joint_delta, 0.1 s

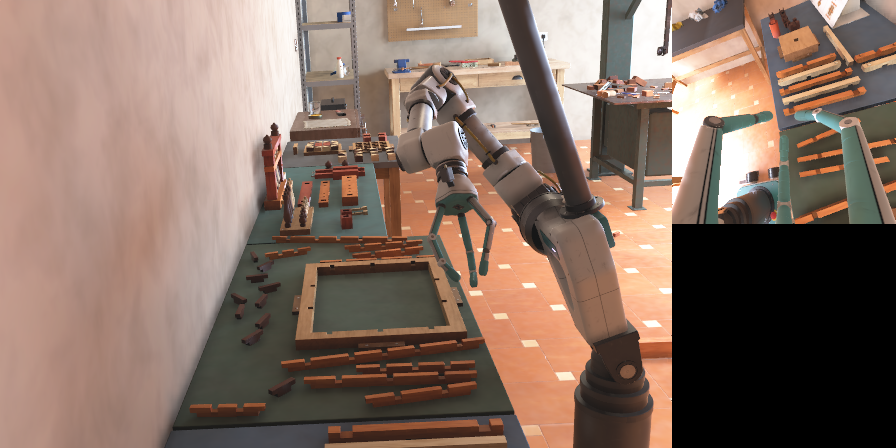R joints 163 30 -113 126 -27 28 -68, 350 195 234, -4 72 -69, 68 -48 -55, 40, tips 0 -26 200, 22 13 200, -23 13 200. Torso joints 125. Base. Camera 549 1380 710, 3 -96 -29, -100 -1 -6

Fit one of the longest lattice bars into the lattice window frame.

R520539481484336676418501t500500500i500500500m500500500 B500500500
